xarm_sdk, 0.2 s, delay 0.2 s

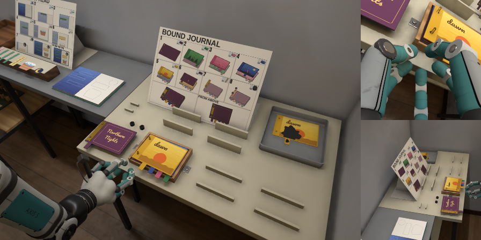R 457 345 40, 81 42 -41, 24 -87 -43, 29, tips 0 -21 147, 21 -6 147, 13 21 147, -13 18 146, -20 -6 146. Base. Camera 346 -121 703, 41 56 -72, 78 -62 -3
arm.set_servo_cartesian([456.6, 344.7, 39.6, -133.8, -53.9, -24.7])
arm.set_gripper_position(156)
arm.move_thumb(0.0, -20.6, 146.6)
arm.move_index(20.8, -6.2, 146.5)
arm.move_middle(13.5, 21.3, 147.4)
arm.move_ring(-12.5, 17.7, 146.4)
arm.move_little(-19.9, -6.3, 146.5)
base.move(0.0, 0.0, 0.0)

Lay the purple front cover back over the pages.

arm.set_servo_cartesian([404.9, 445.5, 41.3, -149.7, -51.0, -11.2])
arm.set_gripper_position(140)
arm.move_thumb(0.0, -20.0, 146.7)
arm.move_index(19.8, -6.2, 146.5)
arm.move_middle(13.0, 18.1, 146.1)
arm.move_ring(-12.3, 17.6, 146.5)
arm.move_little(-20.0, -6.5, 146.6)
